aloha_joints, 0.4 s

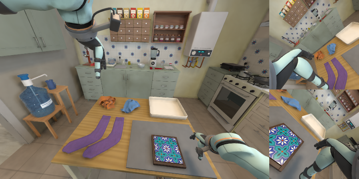R joints -6 68 6 141 71 -102 92, 362 -358 148, 0 0 -100, 95 -31 0, 81, tips 12 -10 103, 18 89 104, 3 89 105. L joints 141 55 -87 93 135 -104 100, 463 68 527, 0 0 -100, -100 0 0, 81, tips 13 10 103, 18 -89 104, 3 -90 105. Torso joints 267. Base. Camera 148 -4 622, 87 -13 -48, -13 -99 2
[2.457, 0.960, -1.523, 1.628, 2.356, -1.820, 1.753, 1.00, 0.013, 0.010, 0.103, 0.018, -0.089, 0.104, 0.003, -0.090, 0.105, -0.099, 1.181, 0.104, 2.461, 1.237, -1.775, 1.600, 1.00, 0.012, -0.010, 0.103, 0.018, 0.089, 0.104, 0.003, 0.089, 0.105, 0.267, 0.000, 0.000, 0.000]

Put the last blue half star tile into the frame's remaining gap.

[2.457, 0.960, -1.523, 1.627, 2.356, -1.820, 1.753, 1.00, 0.013, 0.010, 0.103, 0.018, -0.089, 0.104, 0.003, -0.090, 0.105, -0.211, 1.215, 0.368, 2.334, 1.366, -1.773, 1.544, 1.00, 0.012, -0.011, 0.104, 0.018, 0.089, 0.105, 0.003, 0.089, 0.105, 0.267, 0.000, 0.000, 0.000]
